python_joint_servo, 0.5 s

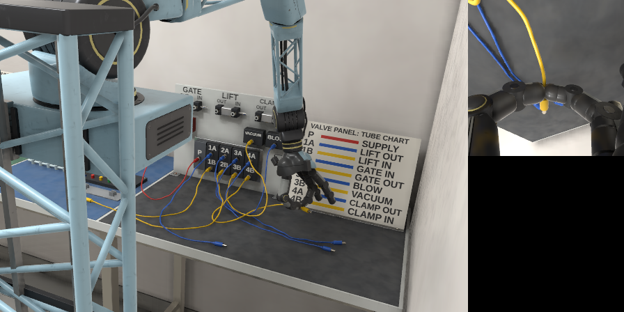R joints 16 70 6 86 -44 32 61, 741 -214 927, -7 -26 -96, 82 -57 10, 0, tips 0 -13 159, 30 101 173, 0 6 162, -30 101 174. Torso joints 827. Camera -487 -442 1528, 88 33 -34, 37 -93 6
arm.servo_j([0.277, 1.229, 0.110, 1.493, -0.765, 0.560, 1.067])
arm.gripper.move(0.000)
arm.move_thumb(0.000, -0.013, 0.159)
arm.move_index(0.030, 0.101, 0.173)
arm.move_middle(0.000, 0.006, 0.162)
arm.move_ring(-0.030, 0.101, 0.174)
torso.move(0.827)

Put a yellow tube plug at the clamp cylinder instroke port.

arm.servo_j([0.317, 1.063, 0.164, 1.692, -1.006, 0.421, 0.708])
arm.move_thumb(0.000, 0.003, 0.148)
arm.move_index(0.030, 0.095, 0.176)
arm.move_middle(0.000, -0.020, 0.142)
arm.move_ring(-0.030, 0.094, 0.177)
torso.move(0.828)
